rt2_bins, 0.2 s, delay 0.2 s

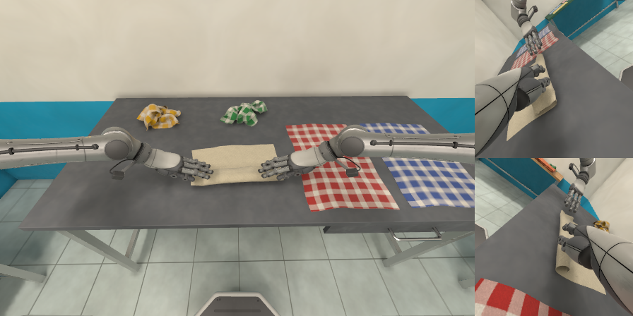R 517 -190 838, 1 11 -99, 8 99 11, 40, tips 30 104 101, 29 155 104, 5 166 110, -19 156 105. L 510 201 837, 1 -11 -99, -10 99 -11, 39, tips 30 -105 101, 29 -155 104, 5 -166 110, -19 -156 105. Base. Head 0 48. Camera 134 0 1387, 67 0 -75, 0 -100 0

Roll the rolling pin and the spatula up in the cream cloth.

0 138 128 129 128 128 128 157 128 128 128 128 128 128 128 128 128 128 128 128 139 128 129 128 128 128 159 128 128 128 128 128 128 128 128 128 128 128 128 128 128 128 128 128
